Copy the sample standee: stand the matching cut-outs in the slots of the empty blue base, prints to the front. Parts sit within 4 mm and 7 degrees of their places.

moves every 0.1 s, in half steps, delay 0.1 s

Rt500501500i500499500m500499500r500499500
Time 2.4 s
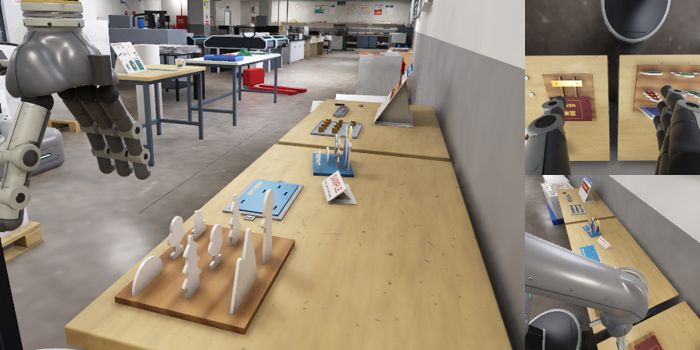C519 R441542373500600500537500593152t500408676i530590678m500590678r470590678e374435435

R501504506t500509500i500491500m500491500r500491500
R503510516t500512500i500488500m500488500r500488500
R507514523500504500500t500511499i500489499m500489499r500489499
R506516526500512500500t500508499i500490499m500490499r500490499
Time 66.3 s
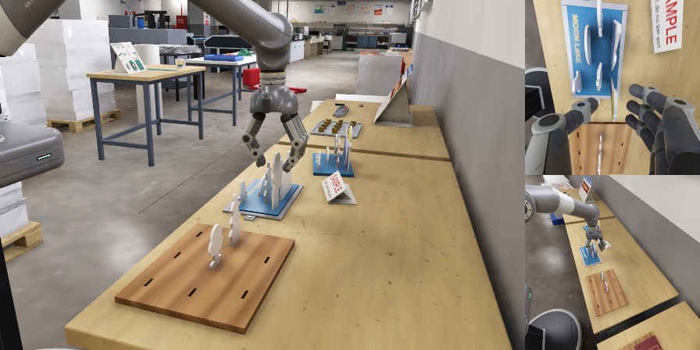C519 R507571497506600497595494469048t500463675i530536678m500535678r470536678e419459468

R499466498
R498444501
R496428502
R490422503
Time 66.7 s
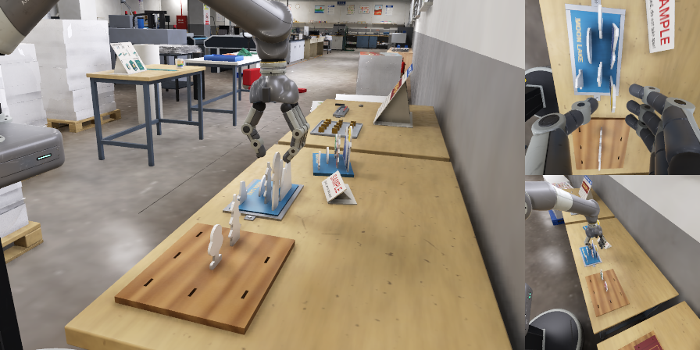C519 R507564497506600497595494469048t500463675i530536678m500535678r470536678e417456468

R485422505
R473426509
R460434513
R446444517
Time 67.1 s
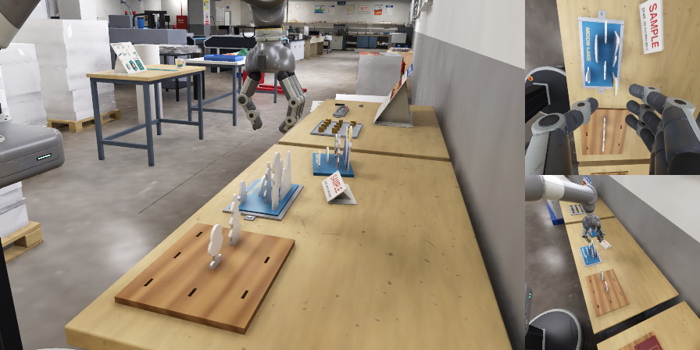C519 R503546498506600498595493469048t500463675i530536678m500535678r470536678e409450467

R441452520
R443462519
R451472517
R466484512
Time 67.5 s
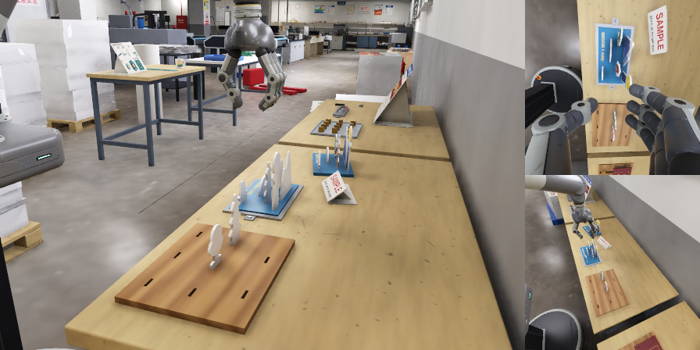C519 R491536502506600497595493469048t500463675i530536678m500535678r470536678e398443467

R478490506
R490496503
hold
hold
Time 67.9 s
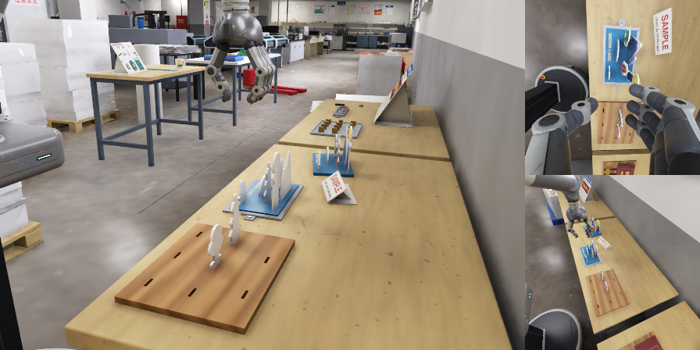C519 R486533504506600497595493469048t500463675i530536678m500535678r470536678e394440467

R500500500
hold
hold
hold
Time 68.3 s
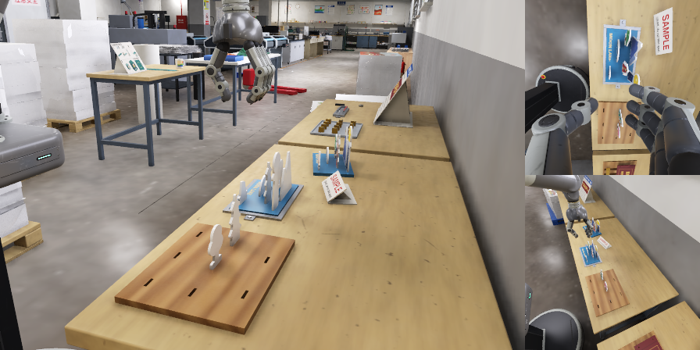C519 R486533504506600497595494469048t500463675i530536678m500535678r470536678e394440467

hold
hold
hold
hold
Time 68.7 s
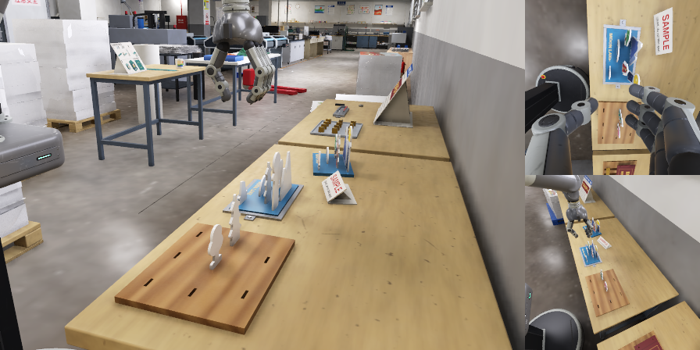C519 R486533504506600497595494469048t500463675i530536678m500535678r470536678e394440467

done
